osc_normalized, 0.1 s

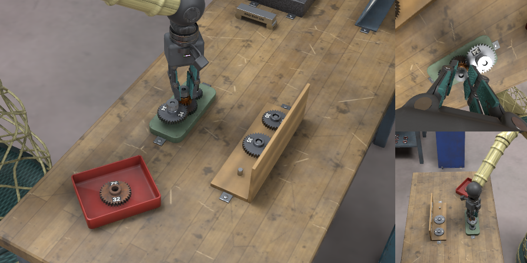R 738 132 85, 0 0 -100, -72 -69 0, 25. Base. Camera 1270 -795 1042, -33 61 -72, 87 49 2

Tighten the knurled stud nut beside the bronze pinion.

[0.000, 0.000, 0.000, 0.001, -0.003, -0.327, 0.73, 0.000, 0.000, 0.000]
